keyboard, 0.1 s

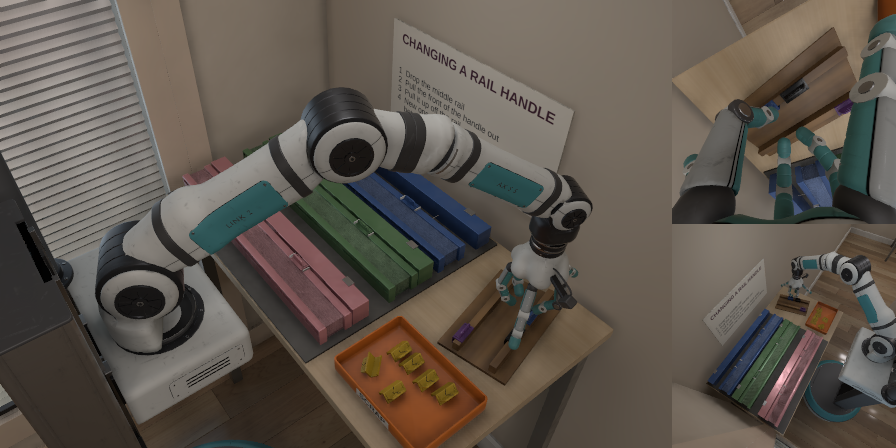R 334 896 733, -5 100 2, -74 -5 67, 32, tips 0 -24 146, 112 -37 130, 14 19 147, -14 20 147, -113 -37 129. Base. Camera 942, -2 68 73, 100 3 0

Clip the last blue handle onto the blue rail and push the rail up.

> d7 f2 w4 x1
